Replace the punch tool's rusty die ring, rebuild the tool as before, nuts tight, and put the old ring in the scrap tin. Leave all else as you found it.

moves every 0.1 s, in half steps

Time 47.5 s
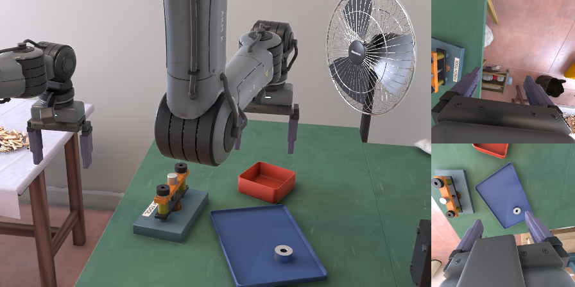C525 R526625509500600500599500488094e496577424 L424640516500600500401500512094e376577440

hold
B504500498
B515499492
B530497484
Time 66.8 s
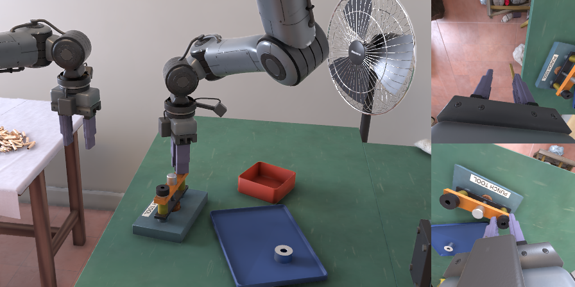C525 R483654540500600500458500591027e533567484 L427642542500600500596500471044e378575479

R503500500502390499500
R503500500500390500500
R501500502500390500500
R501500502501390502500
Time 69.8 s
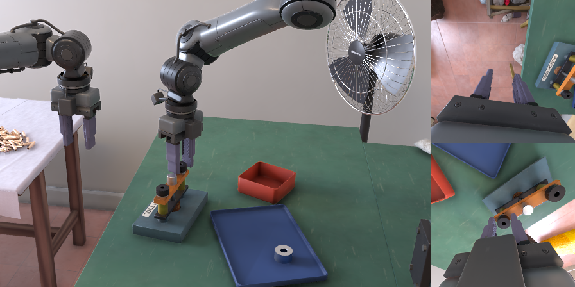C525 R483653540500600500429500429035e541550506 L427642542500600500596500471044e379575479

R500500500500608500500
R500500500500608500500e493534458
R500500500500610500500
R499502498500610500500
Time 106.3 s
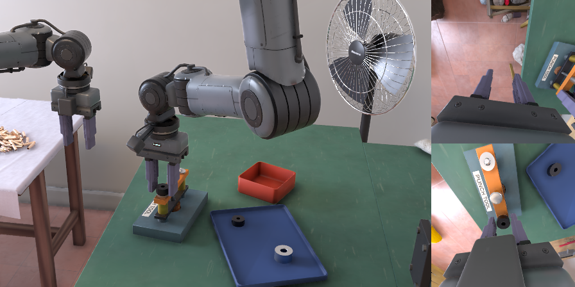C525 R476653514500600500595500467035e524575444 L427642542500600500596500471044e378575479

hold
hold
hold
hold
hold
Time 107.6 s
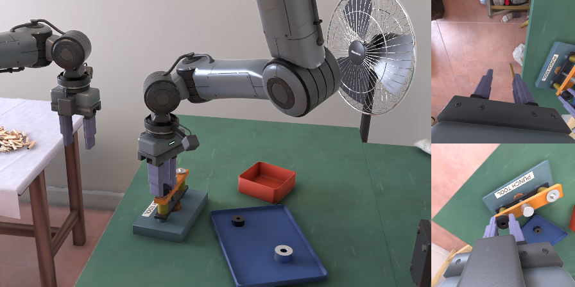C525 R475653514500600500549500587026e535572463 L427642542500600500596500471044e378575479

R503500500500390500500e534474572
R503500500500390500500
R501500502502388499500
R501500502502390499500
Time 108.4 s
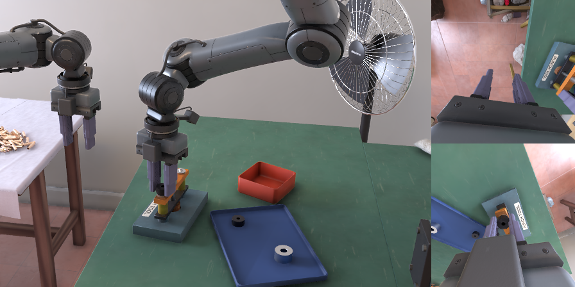C525 R475653514500600500408500539026e544560490 L427642542500600500596500471044e378575479

R502500503501390502500
R501500504501390502500
R501500504503390500500
R500500503503390500500
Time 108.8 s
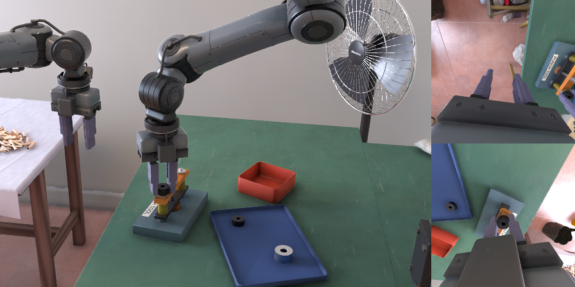C525 R476653514500600500409500458026e544553501 L427642542500600500596500471044e378575479

R500500503500390500500
R500500503500390500500
R500500503501388502500
R500500503501390502500
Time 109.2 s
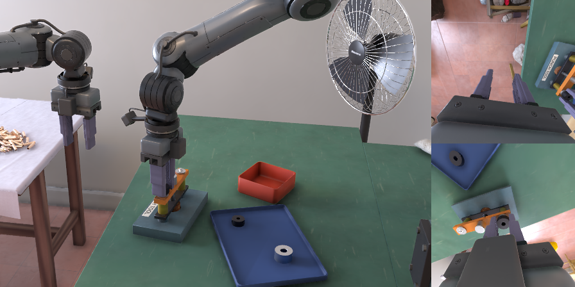C525 R476653514500600500471500404026e541545511 L427642542500600500596500471044e378575479

R500500503500390500500
R498500501500390500500
R498500501501390502500
R498500501500398500510
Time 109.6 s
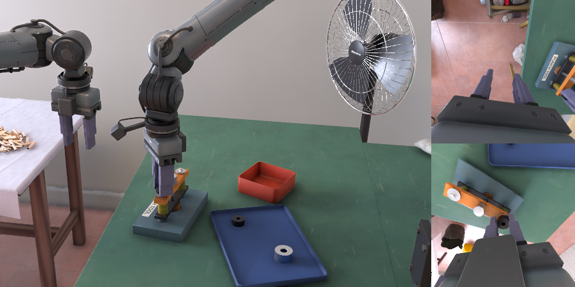C525 R476653514500600500551500414026e535536521 L427642542500600500596500471044e378575479

R500500500500436500508
R500500500501478502500
hold
R500500500500500500500
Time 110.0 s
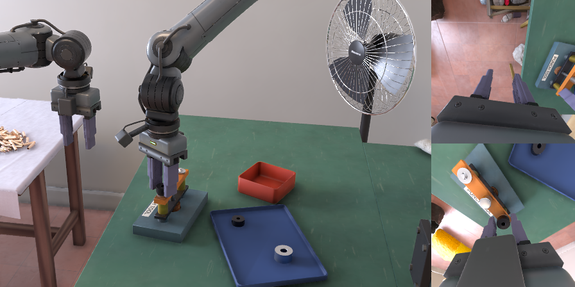C525 R476653514500600500573500432034e532533524 L427642542500600500596500471044e378575479

hold
hold
hold
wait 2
R500500500500546500500
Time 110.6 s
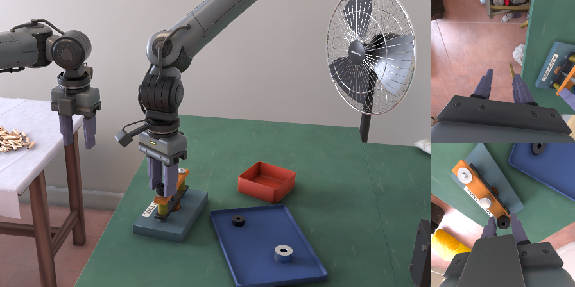C525 R476653514500600500570500429034e532533524 L427642542500600500596500471044e378575479

R500500500500594500500
R502500499500610500500
R500500500500610500500
R500502500500610500500
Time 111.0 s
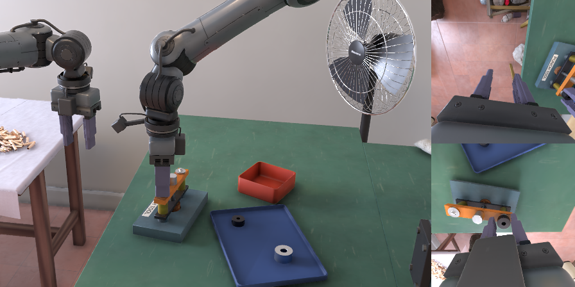C525 R476653514500600500495500400034e539541516 L427642542500600500596500471044e378575479

R500502500500608500500
R500500500500610500500
R500500500500610500500
R500500500500610500500
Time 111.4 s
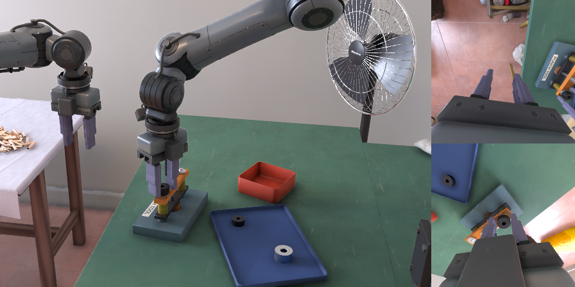C525 R476653514500600500423500437034e543549506 L427642542500600500596500471044e378575479

R500500500500610500500
R500500500500608500500
R500502500500608500500
R500500500502610499500
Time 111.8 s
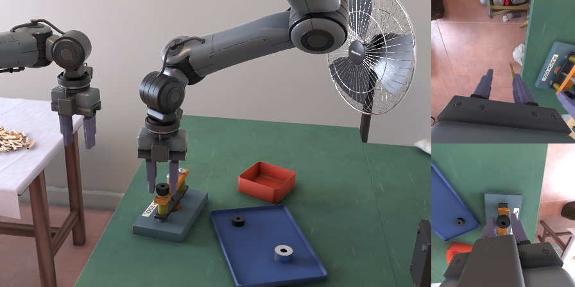C525 R476653514499600500401499515034e545556495 L427642542500600500596500471044e378575479

R500500500499610498500
R498500501500608500500
R500500500500608500500
R500500500500610500500
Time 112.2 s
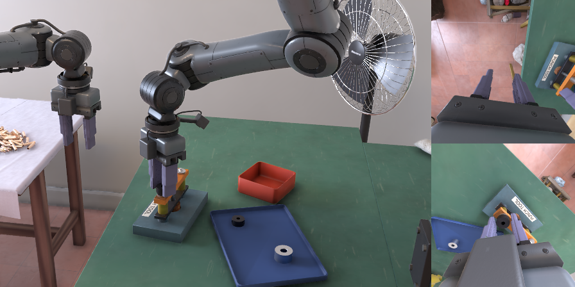C525 R476653514500600500445500584034e543563483 L427642542500600500596500471044e378575479

R500500500500610500500
R500500500502608499500
R500500500502608499500
R497500500500610500500
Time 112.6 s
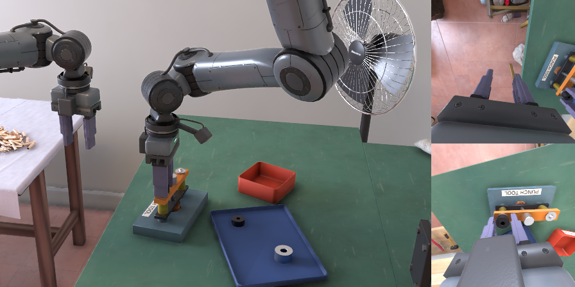C525 R476653514500600500525500597034e539569471 L427642542500600500596500471044e378575479

R497500500500610500500
R500500500500610500500
R500500500500610500500
R500500500500608500500
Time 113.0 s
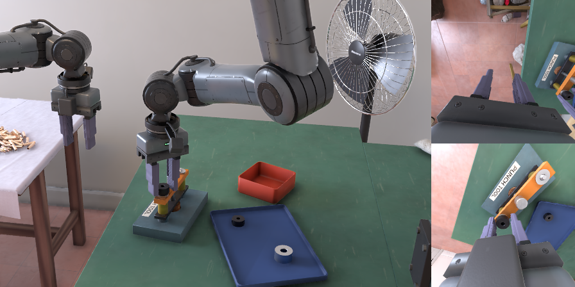C525 R476653514500600500589501545034e531573456 L427642542500600500596500471044e378575479

R500500500502608499500
R500500500502608499500
R500500500500600500500
R498500501500562500500
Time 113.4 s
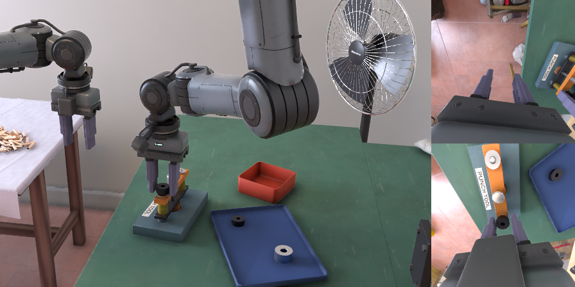C525 R476653514500600499596500471034e524575445 L427642542500600500596500471044e378575479

hold
hold
R503500500502498499482
hold
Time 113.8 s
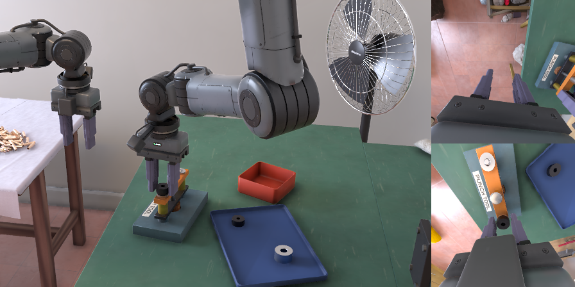C525 R476653514500600500595500468034e524575444 L427642542500600500596500471044e378575479

R500500500
hold
hold
hold
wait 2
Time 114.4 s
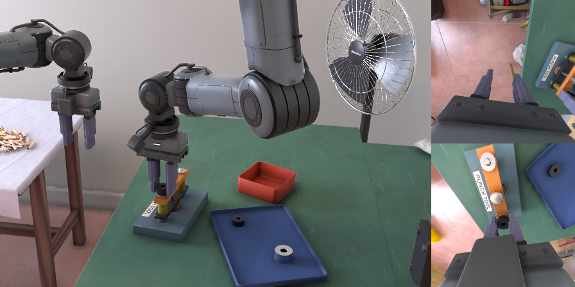C525 R476653514500600500595500468026e524574444 L427642542500600500596500471044e378575479

R500500500500454500500e513500520
R500498500500408500500
R500498500500392500500
R500498500500388500500e534494557
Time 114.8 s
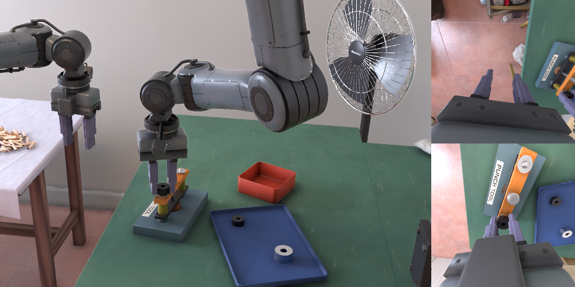C525 R475653514500600500595500532026e528574451 L427642542500600500596500471044e378575479

R500498500500388500500
R500498500500390500500
R503498500500390500500
R501500502500388500500
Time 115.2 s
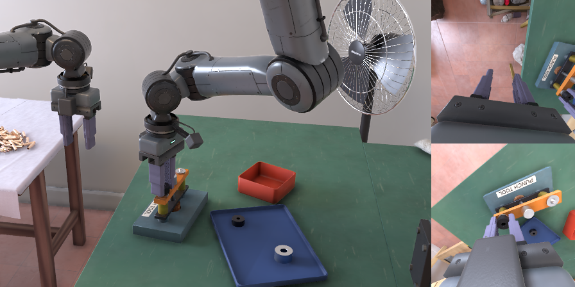C525 R475653514500600500539500592026e536571464 L427642542500600500596500471044e378575479

R501500502500390500500
R503500500500392500500
R501500502500392500500
R501498502500390500500
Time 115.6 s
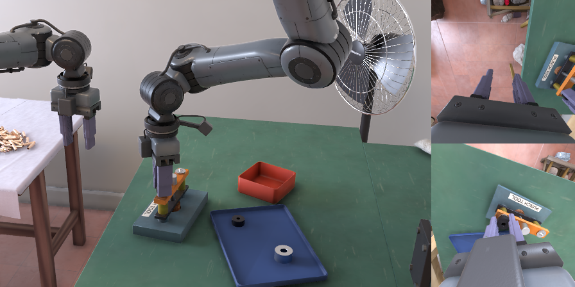C525 R475653514499600500458500591026e542566478 L427642542500600500596500471044e378575479

R501498502500390500500
R501498502502390499500
R502498503502390499500
R501498504500392500500
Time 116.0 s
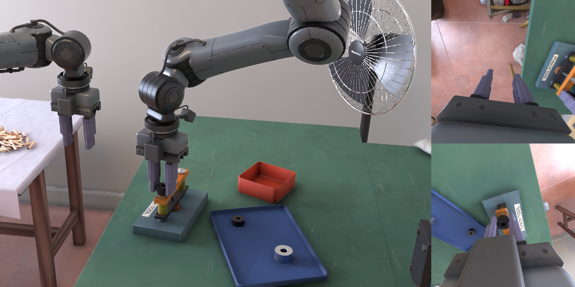C525 R476653514500600500404500529026e544560490 L426642542500600500596500471044e378575479

R501498504500392500500
R500498503500390500500
R500498503502390499500
R500498503501390502500
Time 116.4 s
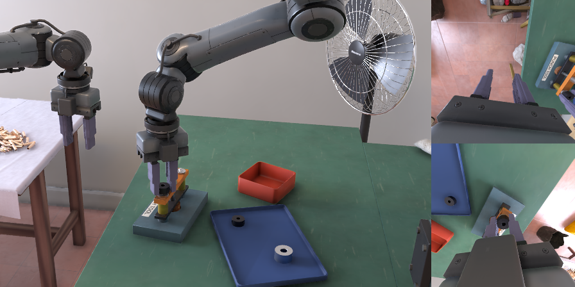C525 R476653514500600500414500448026e544553501 L427642542500600500596500471044e378575479

R500498503501390502500
R500498503500390500500
R498496504500392500500
R498496501500392500500
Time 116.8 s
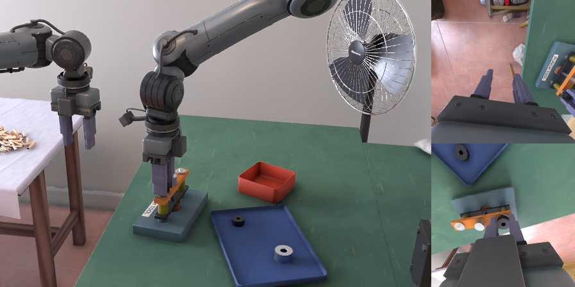C525 R476653514500600500481500402026e541545511 L427642542500600500596500471044e378575479

R498498501500390500500
R497500500500392500500
R497498500500398500500
R500498500500410500500
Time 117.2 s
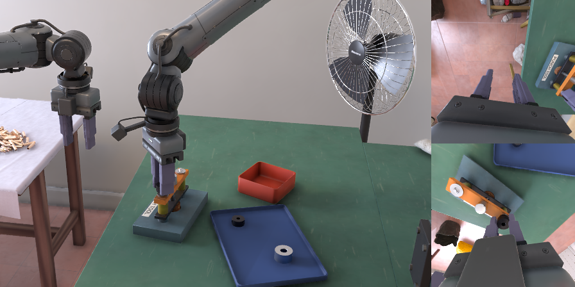C525 R476652514500600500557500418026e535537521 L427642542500600500596500471044e378575479

R500498500498446501500
hold
R499500498500498500500
hold
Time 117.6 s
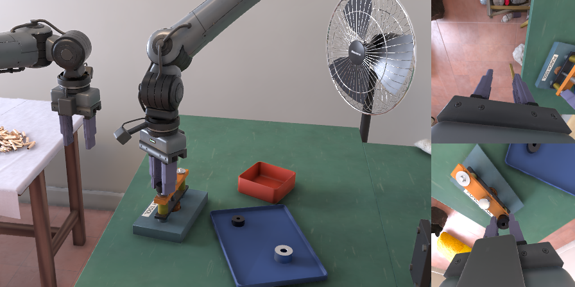C525 R476652514500600500569500428026e533534523 L427642542500600500596500471044e378575479

R500498500500502500500
R503488500500514500500
R507478500500528500500
R515480496500552500500
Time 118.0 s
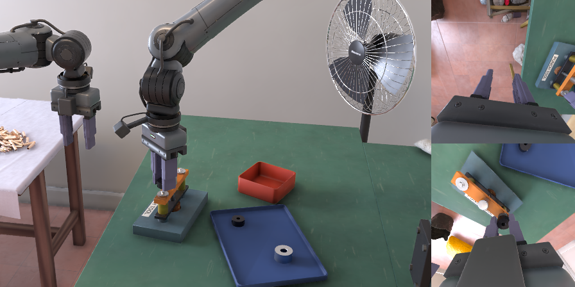C525 R477649514500600500557500418026e535534522 L427642542500600500596500471044e378575479

R527488492500576500500
R533498490500594500500
R534504489500602500500
R533508490500608500500
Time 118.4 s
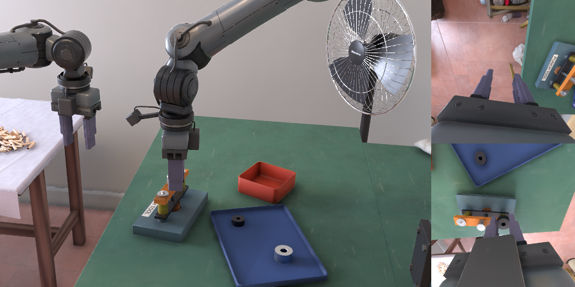C525 R484649512500600500488500401026e547538514 L427642542500600500596500471044e378575479

R533508490500610500500
R533510490500608500500
R531512491500606500500
R531512491500608500500
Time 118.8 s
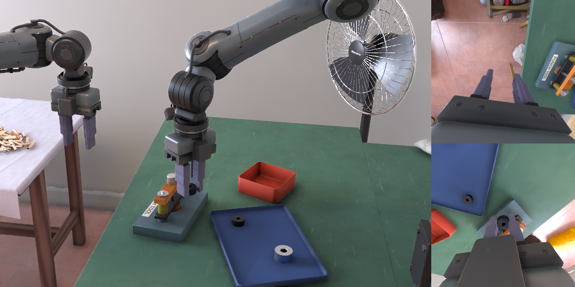C525 R491651510500600500419500442026e556544501 L427642542500600500596500471044e378575479

R534512492502610499500
R533514490500608500500
R531514491500608500500e522514446
R531512491500608500500e520512447
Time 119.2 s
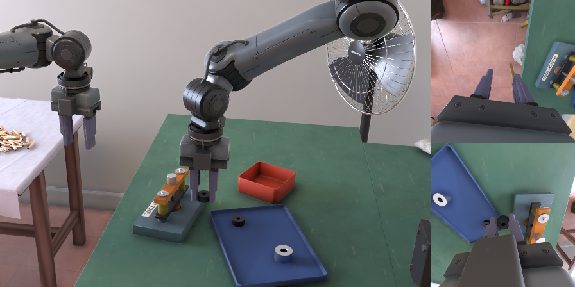C525 R498654508500600500402500522026e562548488 L427642542500600500596500471044e378575479

R532512493500608500500e518512444
R533512490500608500500e515512444
R531512491502608499500 L502500499
R531512491502608499500 L515502496
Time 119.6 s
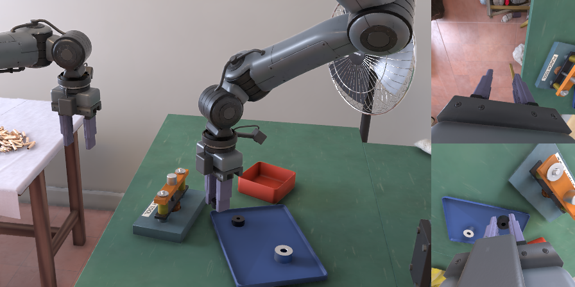C525 R505657506500600500450500587026e565551475 L427642542500600500596500471044e378575479

R531512491500608500500 L533504490
R531512491500608500500 L558506484
R531514491500608500500 L579506478
R531516491500608500500 L591508474
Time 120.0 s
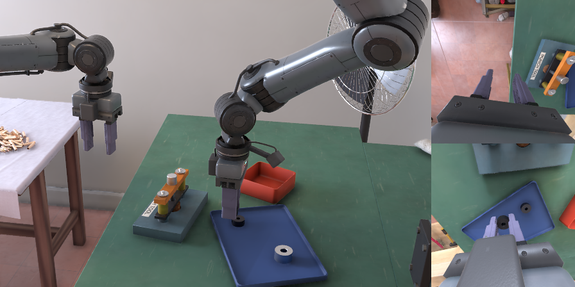C525 R512660504500600500530500595026e566553463 L441643538500600500596500471044e379576484

R530516493500608500500e499506458 L595510473
R528518491500608500500 L595510473
R530520493500608500500 L597508472
R527522492500608500500 L597508472
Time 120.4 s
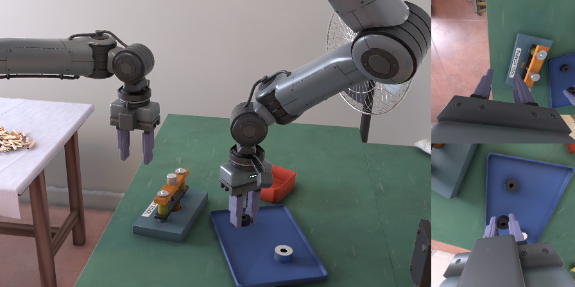C525 R518664502500600500591500542026e565555454 L462645532499600500596501471044e386576494

R524524495502606499500 L592508473
R519526495502592499500 L577506479
R515530494500576500500e481514479 L558506484
R508532497501550502500 L537504489
